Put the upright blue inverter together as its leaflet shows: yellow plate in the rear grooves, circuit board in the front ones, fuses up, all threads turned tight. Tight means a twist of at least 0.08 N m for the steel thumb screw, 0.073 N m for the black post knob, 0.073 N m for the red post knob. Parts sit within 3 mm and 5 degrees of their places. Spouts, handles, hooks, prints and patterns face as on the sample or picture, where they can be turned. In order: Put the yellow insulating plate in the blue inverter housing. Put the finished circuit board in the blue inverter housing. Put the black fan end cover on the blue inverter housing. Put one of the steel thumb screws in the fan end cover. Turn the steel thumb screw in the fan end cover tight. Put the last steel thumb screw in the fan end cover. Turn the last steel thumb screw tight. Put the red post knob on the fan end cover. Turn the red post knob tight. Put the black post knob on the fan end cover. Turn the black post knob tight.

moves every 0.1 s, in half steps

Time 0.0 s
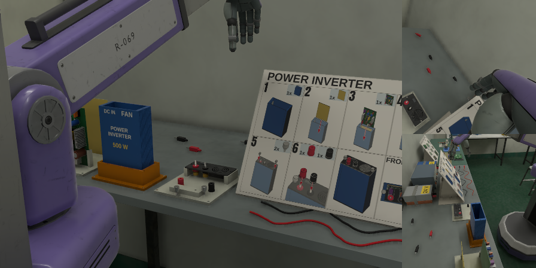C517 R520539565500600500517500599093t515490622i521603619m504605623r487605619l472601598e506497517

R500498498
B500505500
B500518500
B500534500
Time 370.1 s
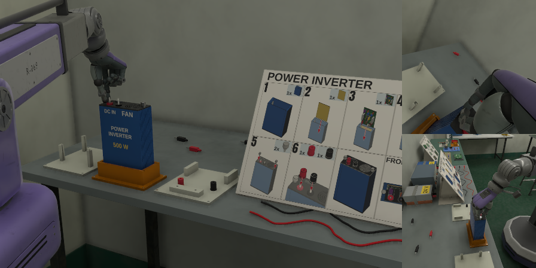C517 R437577598501600500527500596000t515538621i516561622m507532572r492529566l483531557e430529545

Rt502510496m500500497r500500497
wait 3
Rt501507497i501493498m500500502r500500502l500500501
Rt500496500i500504500m500500504r500500503l500500503
Rt499495500i501505500m500501504r500501504l500500504
Rt495497500i504503500m500501504r500501504
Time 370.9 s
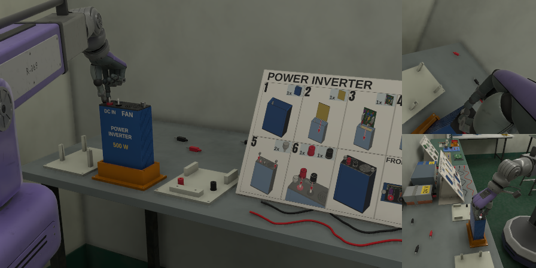C517 R437577598501600500527500596000t515535621i516564622m507532574r492529568l483531559e430529545

Rt491501500i508499500m500501503r500501503l500500503
Rt490505500i510495500m500501503r500500503
Rt492506500i507494500l500501502
Rt498507499i501493499m500500502r500500502l500501502
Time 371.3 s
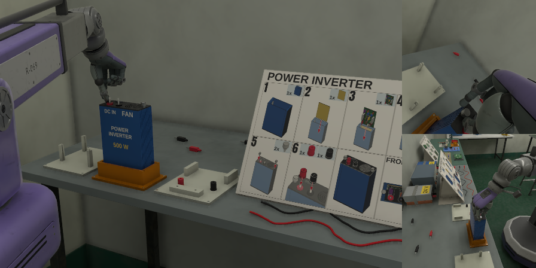C517 R437577598501600500527500596000t506538621i527561622m507534577r493529571l483531562e430529545

Rt505511498i496490498m500500502
Rt508514497i494488497
Rt509510498i496493498m500500502r499501501l500500501
Rt509510497
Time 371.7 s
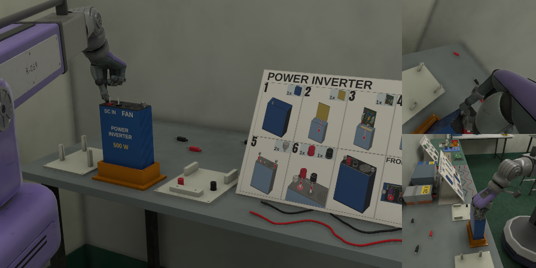C517 R437577598501600500527500596000t508540622i523555621m507535578r492530573l483532563e430529545

Ri498494498m499499503
Rt510511496r500500501
Rt510512495i497493497l500500501
Rt510512494i496492497
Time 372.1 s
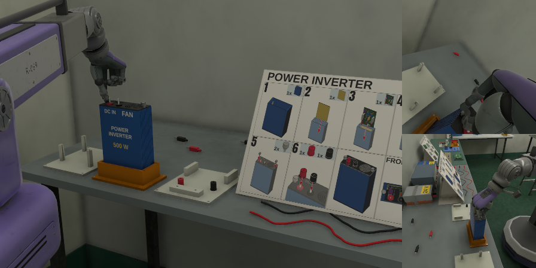C517 R437577598501600500527500596000t509540622i522557622m506535578r492530574l483531564e430529545

Rt510513494
Rt511513494
Ri499490497
Rt507499500i498504501
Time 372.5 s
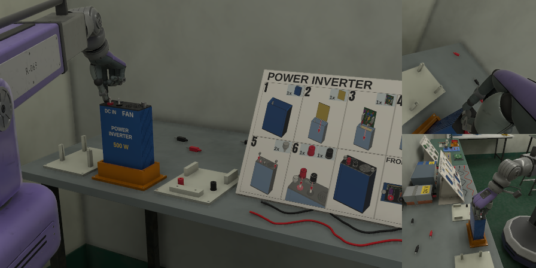C517 R437577598501600500526500596000t511538621i518559622m506534579r492530574l483531565e430529545

Rt506496500i498506500
Rt501495500i498507500
Rt497497500i502504500
Rt492500500i507500500
